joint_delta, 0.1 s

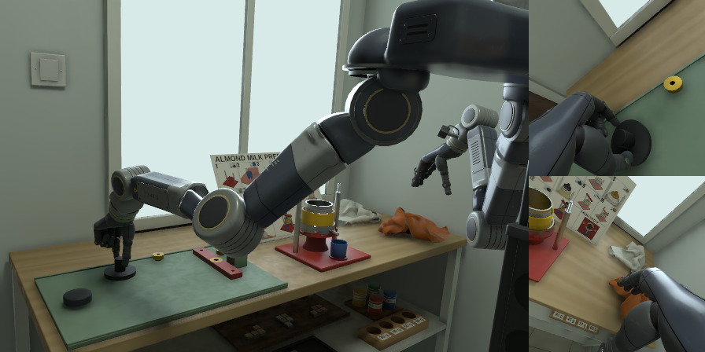R joints 36 27 -2 120 23 -113 -19, 416 -347 222, 0 0 -100, 100 0 0, 96, tips 15 -12 123, 21 106 124, 4 106 125, -13 107 122, -28 104 102. L joints 55 52 -49 50 44 -54 -13, 602 498 55, 0 0 -100, -99 -16 0, 26, tips 15 -18 124, 15 -75 125, 6 -44 74, -10 -40 66, -21 -39 59. Torso joints 574. Base. Camera -409 696 452, 85 -49 -18, -49 -87 6

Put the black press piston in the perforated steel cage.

L498499501495500505498500t500500500i500500500m500500500r500500500l499499501 B500500500
